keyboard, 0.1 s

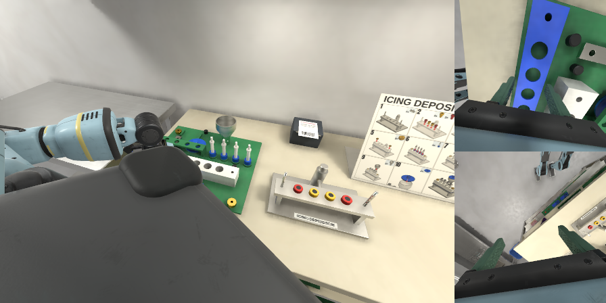R 425 104 -125, 0 100 0, -67 0 75, 110. L -213 498 404, 0 100 0, 31 0 95, 62. Base. Head 48 43. Camera 1409, 0 68 74, 100 0 0

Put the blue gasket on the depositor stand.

-
